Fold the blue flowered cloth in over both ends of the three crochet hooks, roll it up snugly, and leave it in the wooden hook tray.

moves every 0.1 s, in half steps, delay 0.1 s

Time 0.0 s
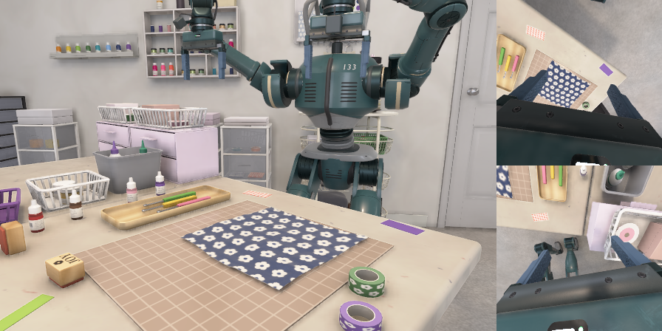C512 R468487505500600499410500543110e460448579 L551490446501600500591499458110e620447471

hold
B501501499
B504504497
B508508494
B512513491
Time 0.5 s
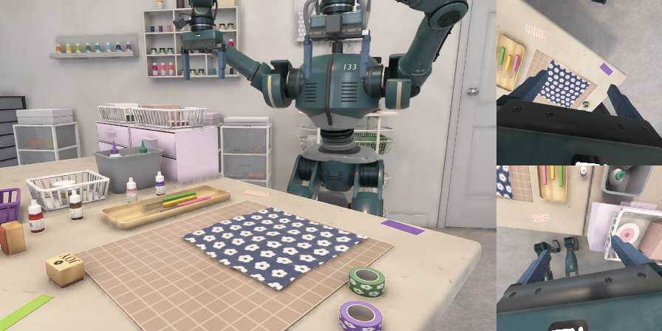C512 R468487505500600499410500543110e461448578 L550490445501600500591499458110e620447470

B516517488
B520520485
B524523483
B526526481
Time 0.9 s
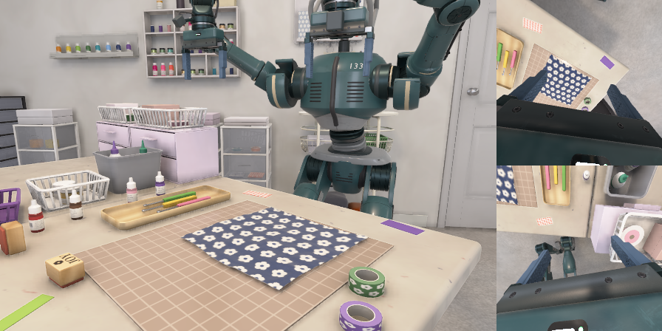C512 R470487499500600499412500547110e464448573 L549490436501600499589499454110e620446459

B529529478
B531532476
B533533475
B535535474
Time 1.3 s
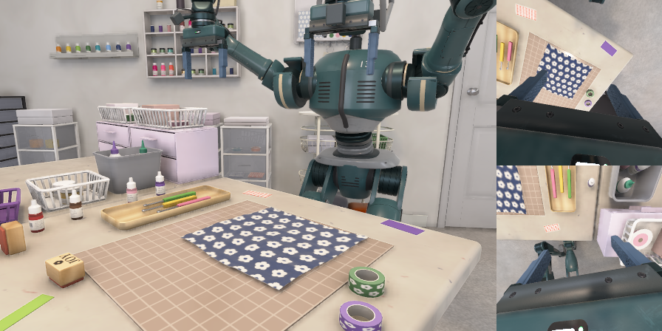C512 R471487489500600499415500553110e471448564 L546490421501600500585499448110e619446440

B537536473
B537536473
B537536473
B536536473
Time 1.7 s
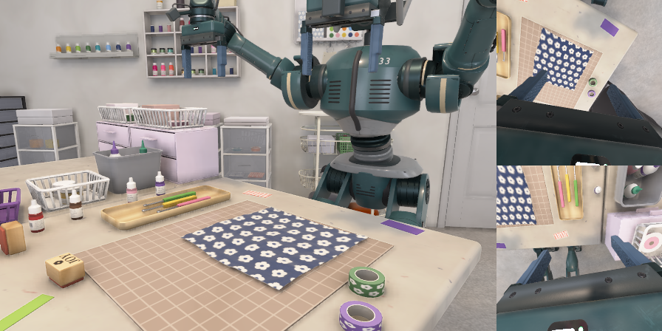C512 R472487477500600499420500560110e478448552 L541490403501600499581499441110e615446417

B536536473
B535534474
B533533476
B530530478
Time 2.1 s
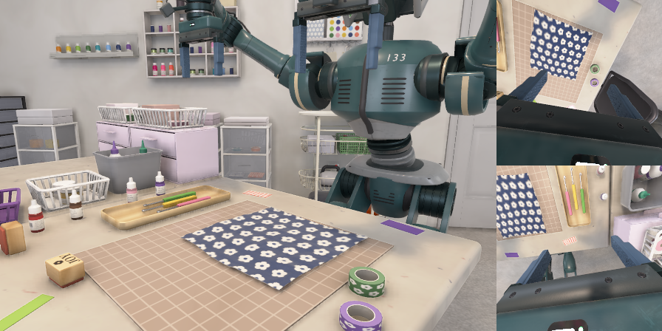C512 R472487466500600499425500566110e484448540 L535490386501600500576499435110e609446393

B528528479
B525526481
B522523483
B519519486
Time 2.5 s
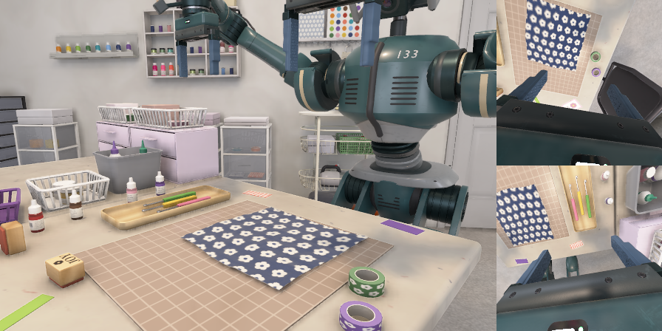C512 R471487457500600499429500570110e488448529 L529490373501600499572499430110e604447375

B515515489
B511511491
B507507494
B503503498
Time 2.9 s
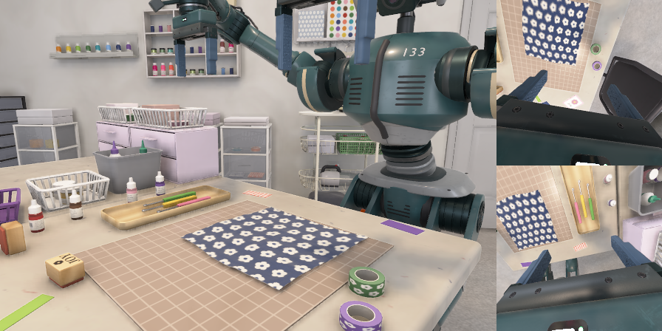C512 R471487452500600500431500573110e490448524 L526490367501600499569499428110e600447365

hold
hold
hold
hold
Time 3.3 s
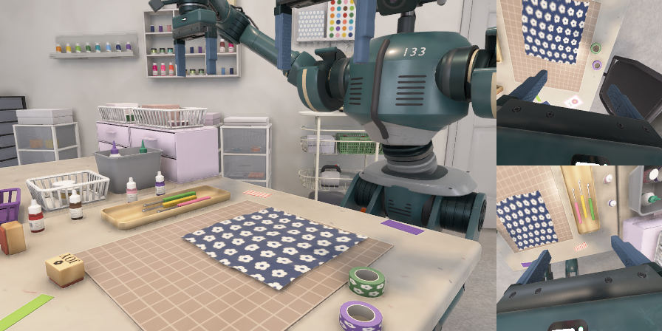C512 R471487452500600499432500573110e490448523 L525490367501600499569499428110e599447364

E499500
E486504
E463511
E441517
E436518
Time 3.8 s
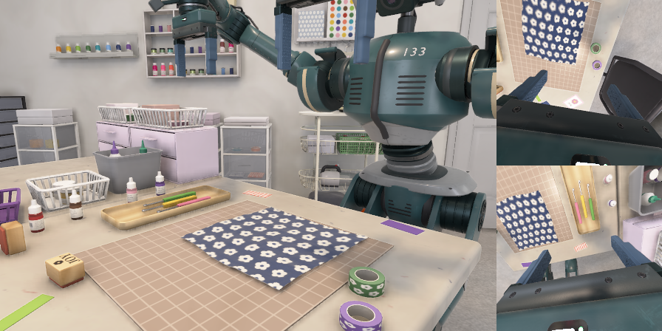C512 R471487452500600499432500573110e490448523 L525490367501600499569499428110e599446364

E453513
hold
hold
hold
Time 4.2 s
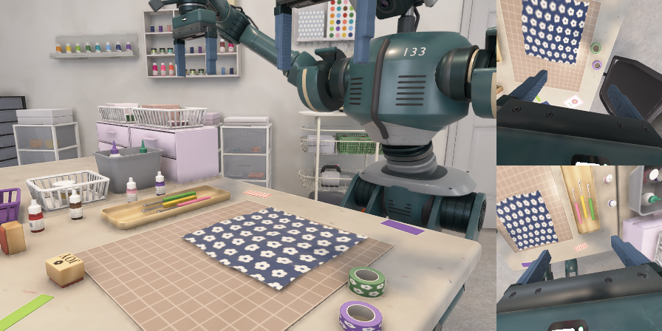C512 R471487452500600499432500573110e490448523 L525490367501600499569499428110e599447364

hold
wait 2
R493532501500500500478 L520518509500490500460
R487566500 L540540519500480500460
R481588501500498500500 L555554525500472500460
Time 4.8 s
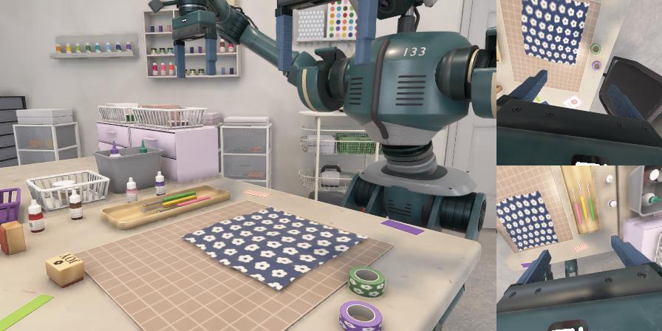C512 R470489452500600499432500573110e489449523 L527492368501600499571499430109e601447363

R478598502500498500500e476550507 L564560530500468500460
R478604502e474558506 L567562532502468501460
R479604500e478556504 L565564531502466501460
R479602500500498500500 L566564529501466498463
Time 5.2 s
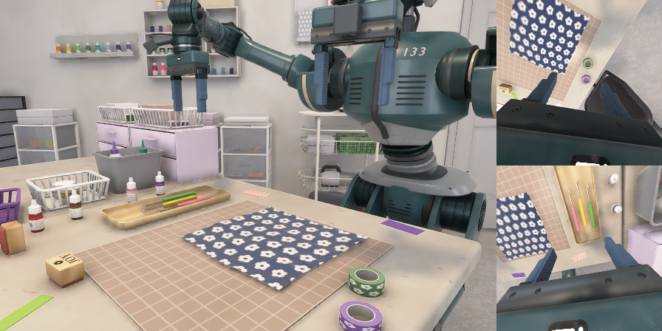C512 R465511452500600500431500572088e484459525 L541505374500600499585500448073e614448357

R478604502 L567566532501466498500e544504490
R479602500e484548496 L567564532500468500500e543502492
R482600499e486546492 L567564532500468500500e539506491
R488598501e490534490 L565564531503466499500e534510491
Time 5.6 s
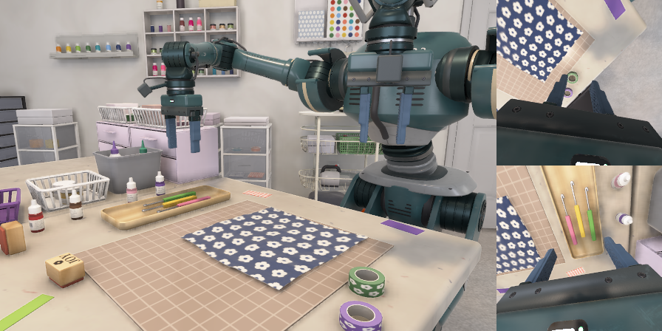C512 R461534452500600500430500572088e481470524 L555519381500600499596500471037e624449355

R496590500 L566564529503466499500
R499576502500498500500 L566562529500466500500
R500556500 L562560529500468500500
R500530500 L549548522500476500500e516522488
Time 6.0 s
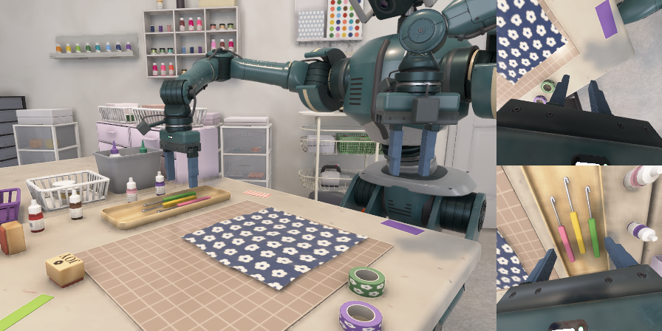C512 R459554452500600500430500571088e478477521 L570534387500600500600500497036e631451353

L535534515500482500500e512530486
L519518510e506520489
hold
R500500500
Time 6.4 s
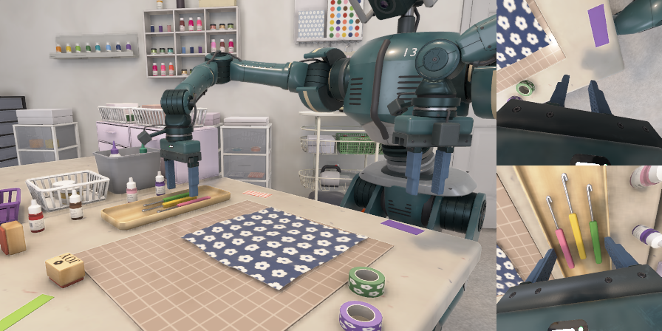C512 R459557452500600500430500571088e478478521 L578541391500600500599500511036e634456350

hold
R500502500500500500497
R500504500
R502508501500502500500
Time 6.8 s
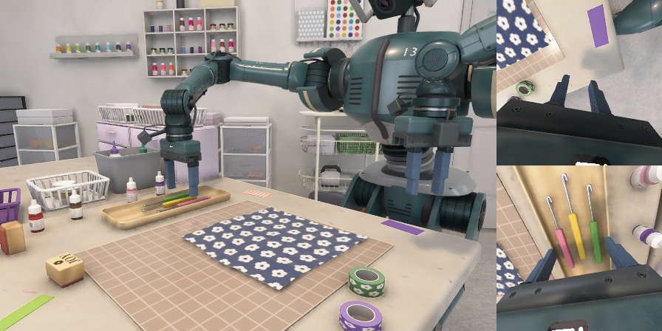C512 R459558452500600500430500571085e478478521 L578541391500600500599500510036e634456350

R502510501
R500512500
R500514500
R500516500
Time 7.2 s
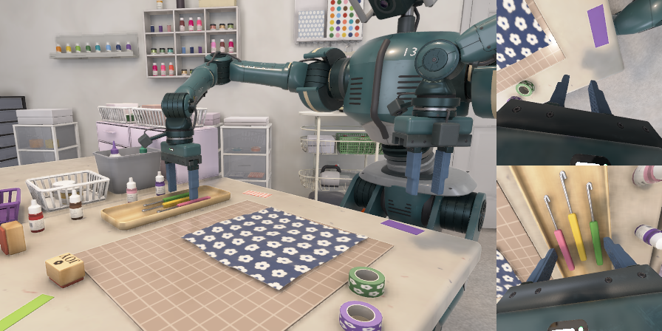C512 R459560453500600500430500572085e478479520 L578541391500600500599500510036e633456350

R500520500
R500522500
R500514500
hold
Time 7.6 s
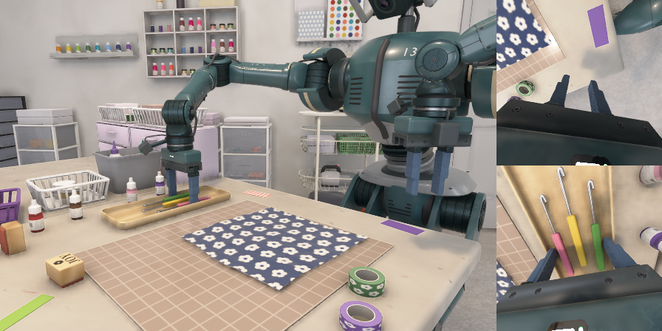C512 R459564453500600500430500572085e477480519 L578541391500600500599500510036e633456350

hold
R500500500500500500460
R500500500500500500460
R500500500500500500460
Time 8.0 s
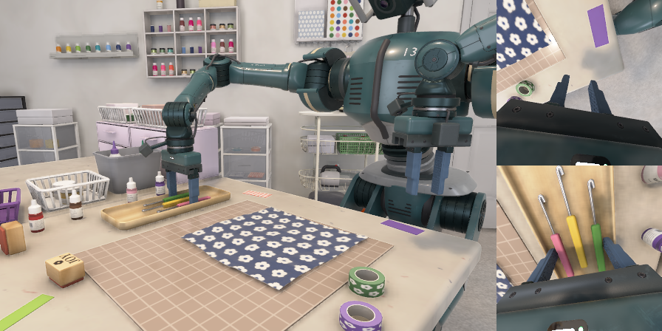C512 R459565453500600500430500572079e477480519 L578541391500600500599500510036e633456350

R500500500500500500466
hold
hold
hold
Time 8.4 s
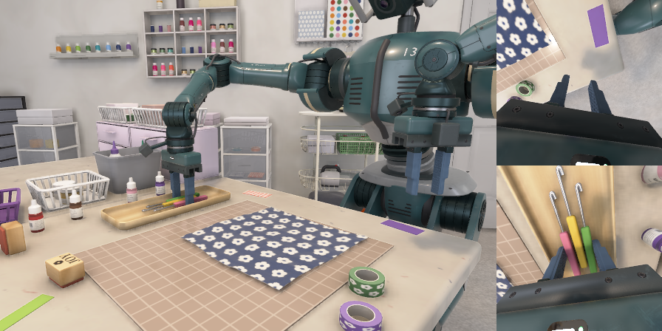C512 R459565453500600500430500572043e477480519 L578541391500600500599500510036e633456350

hold
hold
hold
R500500500500500500506
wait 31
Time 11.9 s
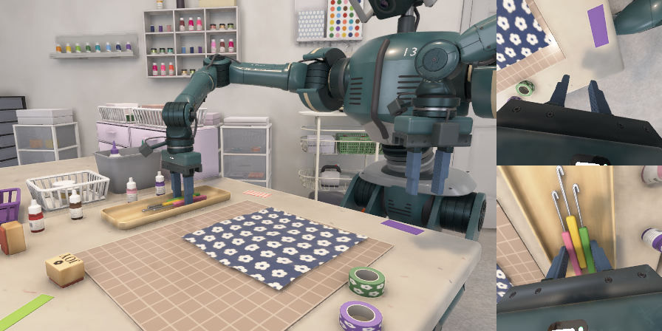C512 R459565453500600500430500572040e477480519 L578541391500600500599500510036e633456350

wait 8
R500494500 L501500498500496500500
R501470498 L501500498500480500500
R507446492500502500500 L500500500500462500500
R532452474500512500500 L500500500500440500500
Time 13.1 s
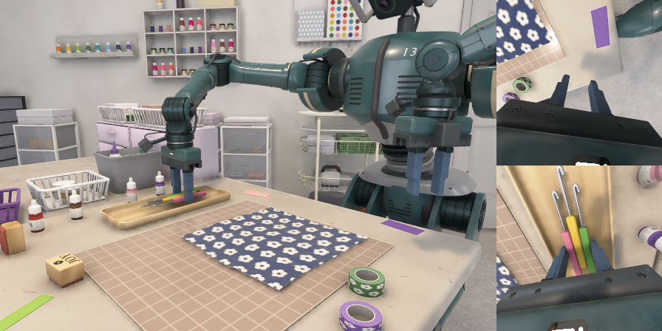C512 R459560452500600500430500572040e478480520 L578541391500600500598500521036e634456350

R557470453500522500500 L500500500500422500500e500510496
R573486441500528500500 L500500500502416501500
R579498438500530500500 L500500500502414501500
R580502436500530500500 L500500500501412498500
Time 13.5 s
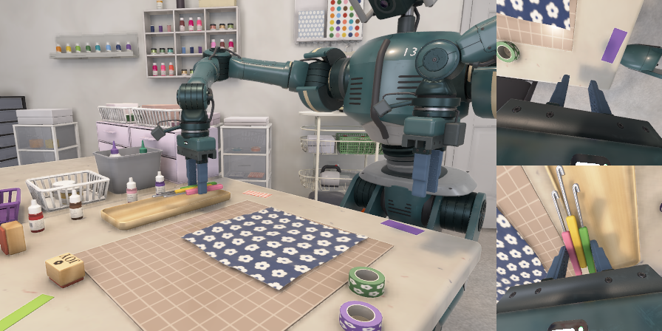C512 R472554442500600500444500583040e477476514 L578541391500600500570500571036e634457349

R578502435500530500500e499488427 L500500500501412498500e497488505
R579502434500532500500e504486420 L500500500500414500500
R580502436498532499500e509490421 L500500500500414500500e502508496
R580502436498530499500 L500500500500412500500
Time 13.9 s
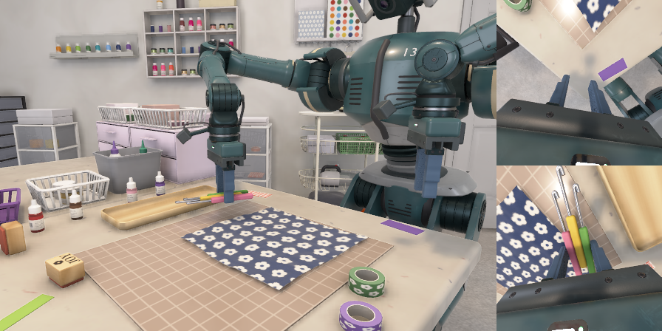C512 R490555427499600501465499594040e477474498 L578541391500600500511500599036e633455350

R578502435500530500500 L500500500502414501500
R578502435500532500500 L500500500500414500500
R578502435498530499500 L500500500500414500500
R572506443498526499500e531498426 L500500500500412500500
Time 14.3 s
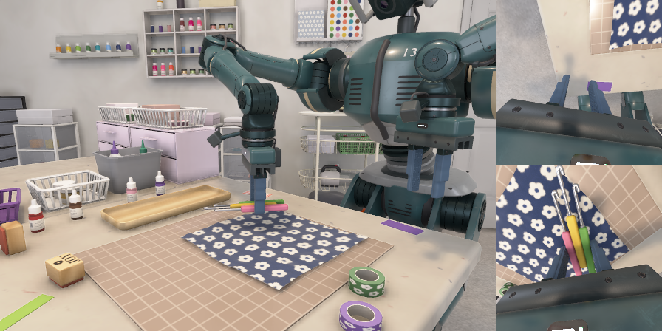C512 R507555413499600500487500599040e481473480 L578541391500600500448500585036e634457350

R560512453500524500500 L500500500502412501500e503502499
R538520468500516500500 L500500500502414501500e503510495
R521530482498508499500 L500500500500416500500
R508534493498504499500 L500500500500430500500
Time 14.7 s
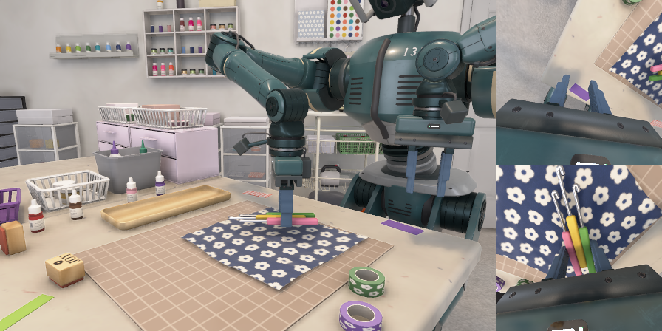C512 R519559404500600500502500600040e487474465 L578541391500600500406500535036e634457350

R504532497 L500500500500450500500
R500520500 L500500500500474500500
hold
hold
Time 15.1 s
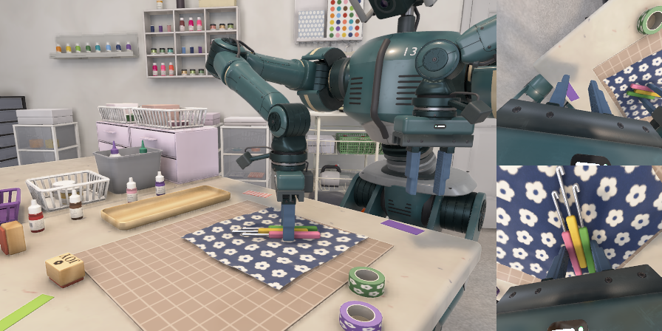C512 R519565403500600500503500600040e488477463 L578541391500600500400500504036e634457350

hold
R500498500500500500510 L489506503
R500496500 L477512508
R498486499 L468516512
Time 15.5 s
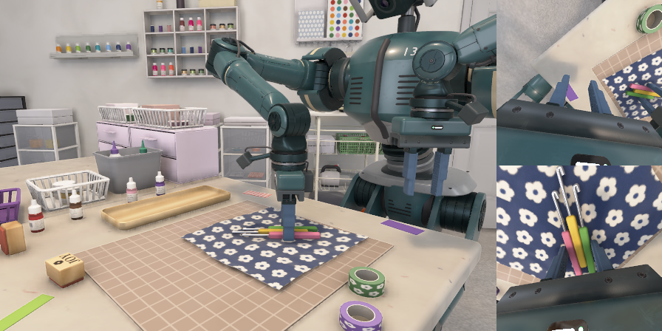C512 R520565403500600500503500600047e488477463 L577542392500600500400500505036e632456350

R498474499500502500486 L465518515
R491468500500510500500 L460520515
R479468500500520500500 L457522516502498501500
R470478500500528500500 L455522516
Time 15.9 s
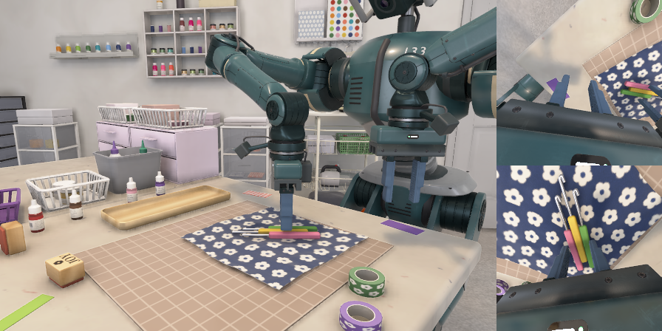C512 R518559403500600500509500600036e487475465 L569546395500600500400500505036e620457350

R466490500502532501500 L455522516e442504514
R463498501502534501500 L457522516500500500500
R463498501500536500500 L460520515
R462498498500536500500 L463516514
